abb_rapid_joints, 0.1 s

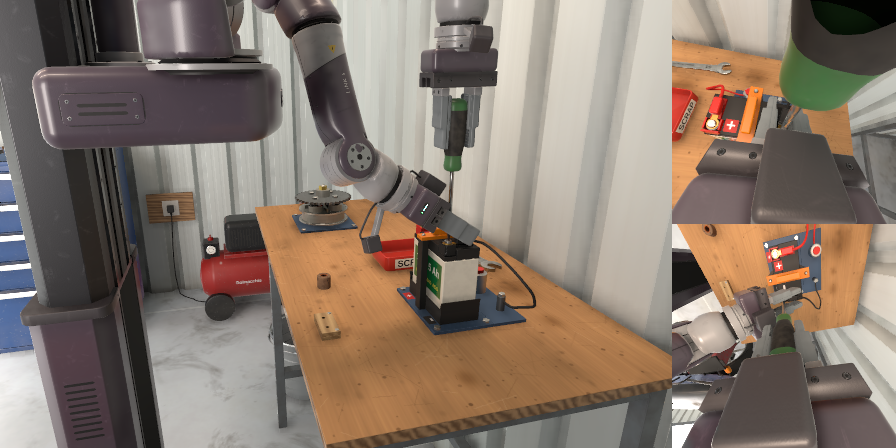R joints -14 11 38 100 0 29 -75, 395 -105 300, 1 0 -100, 100 -1 1, 30. L joints -59 39 83 39 -107 49 157, 422 -104 155, 84 0 -54, 0 -100 -1, 21. Torso joints 885. Base. Camera 63 -733 395, 23 92 -31, 97 -24 -1
T_ROB_R: MoveAbsJ [-14.2,11.5,38.0,100.2,0.0,29.4,-75.0], vmax, fine, tool0;
T_ROB_R: g_MoveTo 29.8;
T_ROB_L: MoveAbsJ [-59.4,38.7,82.5,39.0,-106.8,49.3,156.8], vmax, fine, tool0;
T_ROB_L: g_MoveTo 21.2;
Set_torso [884.6];
Set_base [0.0,0.0,0.0];

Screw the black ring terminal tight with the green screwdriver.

T_ROB_R: MoveAbsJ [-14.1,12.2,38.0,99.8,0.4,30.1,-75.5], vmax, fine, tool0;
T_ROB_R: g_MoveTo 0.0;
T_ROB_L: MoveAbsJ [-59.4,38.7,82.6,39.1,-106.7,49.3,156.8], vmax, fine, tool0;
Set_base [-0.1,0.2,0.0];
